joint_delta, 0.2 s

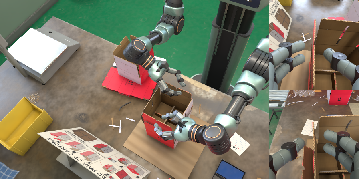R joints 16 -4 101 57 -104 21, 486 -17 284, 1 86 -52, 100 1 3, 29, tips 0 -24 145, 12 23 147, -12 23 147. L joints 51 -4 43 55 -91 9, 649 -2 280, -3 -85 -53, -100 -1 8, 29, tips 0 24 145, 12 -23 146, -12 -22 146. Torso joints 893. Base. Camera 959 199 1151, -37 -36 -85, -55 83 -12

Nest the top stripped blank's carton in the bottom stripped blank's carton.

R499500498499501498501t500499500i500501500m500500500 L500505525504483519501t500500500i500500500m500500500 B500500500
